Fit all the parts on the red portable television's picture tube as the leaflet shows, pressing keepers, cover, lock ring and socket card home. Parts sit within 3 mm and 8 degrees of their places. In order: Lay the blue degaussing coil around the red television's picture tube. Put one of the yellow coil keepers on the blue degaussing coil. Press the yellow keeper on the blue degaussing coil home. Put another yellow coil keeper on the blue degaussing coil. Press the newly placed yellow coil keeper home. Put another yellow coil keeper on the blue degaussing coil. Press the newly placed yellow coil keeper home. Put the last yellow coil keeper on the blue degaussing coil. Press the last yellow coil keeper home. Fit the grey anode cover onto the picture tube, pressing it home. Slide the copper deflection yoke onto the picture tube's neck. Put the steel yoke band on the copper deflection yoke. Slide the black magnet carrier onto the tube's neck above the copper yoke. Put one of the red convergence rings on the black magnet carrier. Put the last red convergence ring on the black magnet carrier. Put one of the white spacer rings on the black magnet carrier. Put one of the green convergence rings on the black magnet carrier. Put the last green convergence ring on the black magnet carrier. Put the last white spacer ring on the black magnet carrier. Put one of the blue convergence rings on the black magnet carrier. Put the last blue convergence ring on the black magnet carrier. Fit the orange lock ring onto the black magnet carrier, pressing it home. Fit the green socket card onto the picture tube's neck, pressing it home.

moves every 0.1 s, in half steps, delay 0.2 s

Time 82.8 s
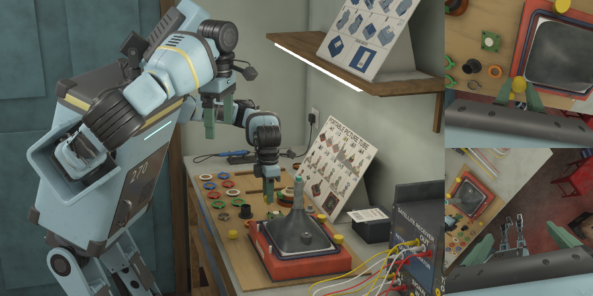C519 R494598563499600500466500406110e443577516 L531691665500600502521502402029e516642739

L481480399e540496396
L489488396e534482397
L500504396e523486401
L509520400e512500407
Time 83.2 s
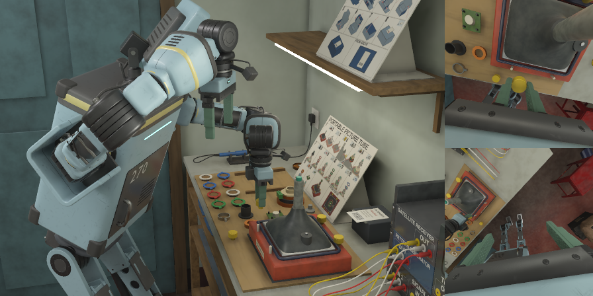C519 R495598563499600500466500406110e443577516 L525685643500600503520503402029e526643718

L512542417498500500500
L514556436
L511558461
L505552485
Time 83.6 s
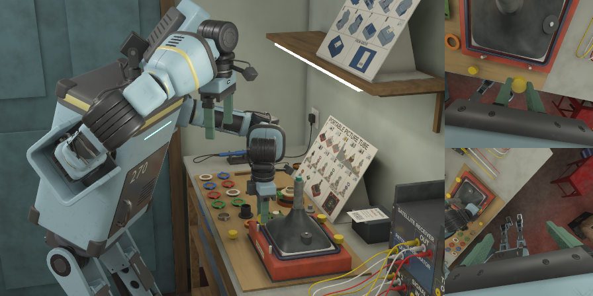C519 R494599563499600500466500406110e443577516 L526689622499600503520503402029e529642697

L503538496
L502522502
L502510502
hold
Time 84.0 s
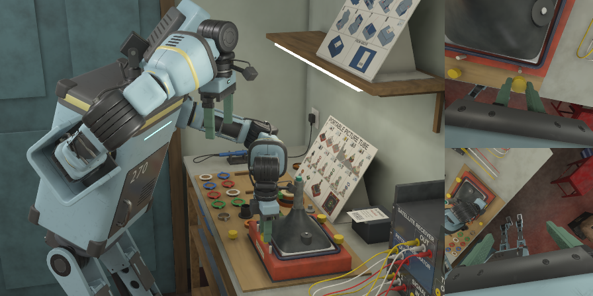C519 R494598563499600500466500406110e443577516 L527700617500600502520503402029e527647692

L500500500
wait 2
L506500501
L513502505
L517502505500498498500
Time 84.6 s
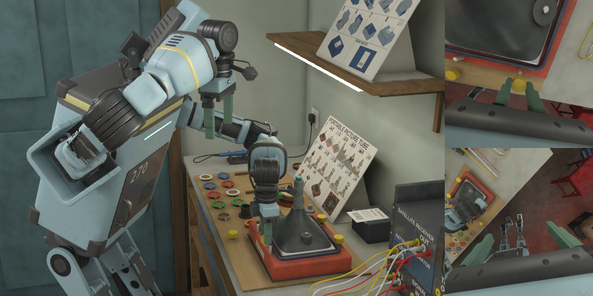C519 R494598563499600501466500406110e443577516 L528701617500600502520502402029e527648692

L516502503
L508502502
L502504500498500500500
L500506500
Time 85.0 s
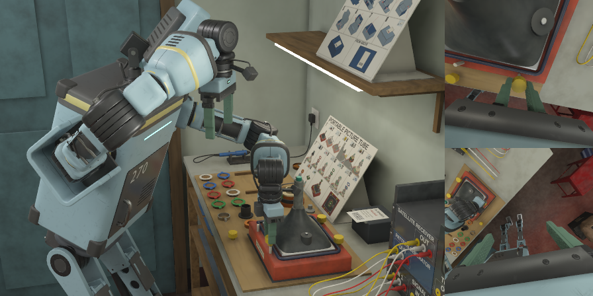C519 R495598563499600501466500406110e443577516 L531701618500600503521502402029e527647693

L500508500
L500508500
L500510500
L500512500
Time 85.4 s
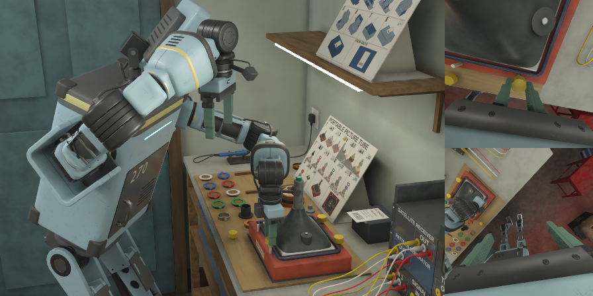C519 R494598563499600501466500406110e443577516 L531703618500600502521502402029e527648694

L500512500
L500512500
L500512502
L500508502
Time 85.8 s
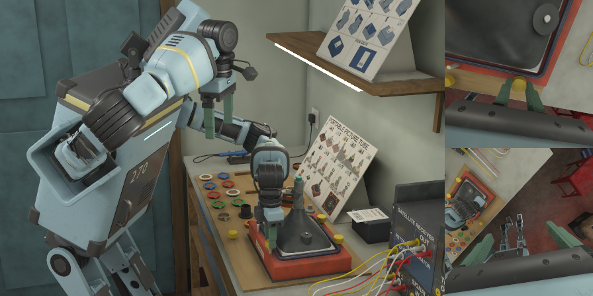C519 R494598563499600501466500406110e443577516 L531705618501600502521502402029e526649694

L500504500
hold
hold
L500504500
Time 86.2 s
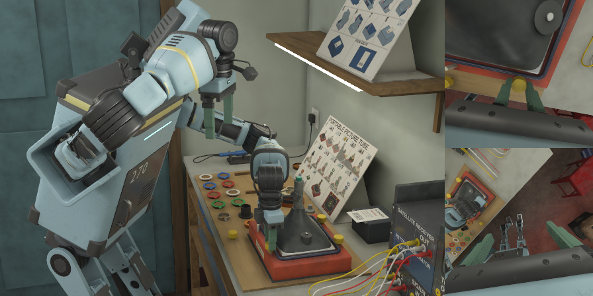C519 R494598563499600500466500406110e443577516 L531707618501600502521502402029e526650694

L500506500
L500508500
L500506500502500500510
L500504500500500500509
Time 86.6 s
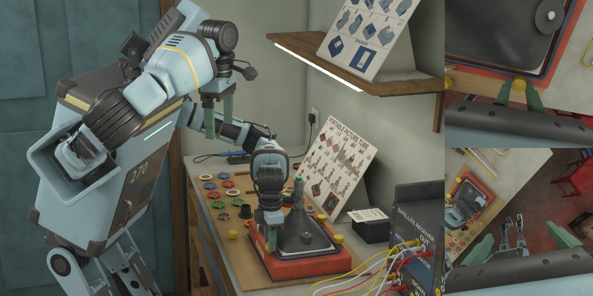C519 R494598563499600500466500406110e443577516 L531708618501600502521502402029e526650694

L500502498500500500500
hold
L500498500
L502492500
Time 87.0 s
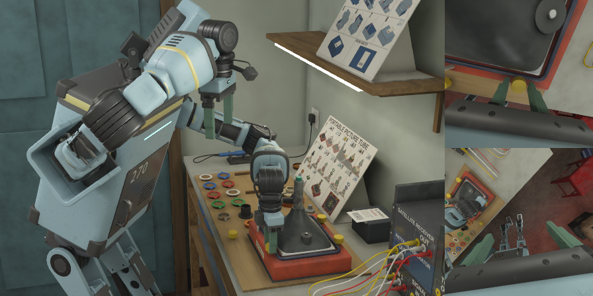C519 R495598563499600500466500406110e443577516 L531708618500600502521502402038e526651693

L502484500
L500480500
L500482500
L500490500
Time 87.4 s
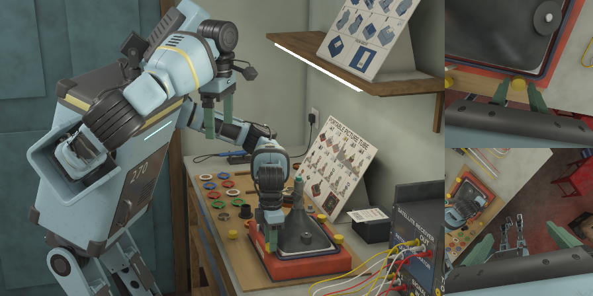C519 R494598563499600500466500406110e443577516 L531706618500600502521502402038e526650693

hold
hold
L500500500500500500462
hold
hold
